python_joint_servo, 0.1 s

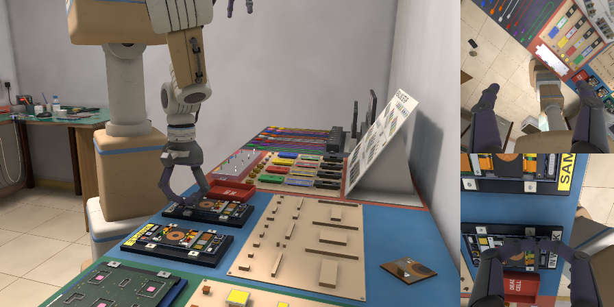R joints -14 59 -60 117 -21 -57 -44, 58 -318 828, 0 0 -100, -72 69 0, 3, tips 0 -10 130, 0 9 131. L joints 133 1 -116 81 -73 47 -103, 397 99 1287, 0 0 -100, 0 -100 0, 126, tips 0 75 146, 0 -74 147. Torso joints 685. Base. Camera -168 -1044 1145, 41 88 -26, 91 -42 0
right.servo_j([-0.243, 1.024, -1.053, 2.049, -0.367, -0.992, -0.766])
right.gripper.move(0.003)
right.move_thumb(0.000, -0.010, 0.130)
right.move_index(0.000, 0.009, 0.131)
left.servo_j([2.328, 0.017, -2.027, 1.412, -1.280, 0.813, -1.805])
left.gripper.move(0.126)
left.move_thumb(0.000, 0.075, 0.146)
left.move_index(0.000, -0.074, 0.147)
torso.move(0.685)
base.move(0.000, 0.000, 0.000)

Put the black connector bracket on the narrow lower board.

right.servo_j([-0.220, 1.000, -1.028, 2.038, -0.488, -1.009, -0.686])
right.gripper.move(0.000)
right.move_thumb(0.000, -0.006, 0.128)
right.move_index(0.000, 0.002, 0.127)
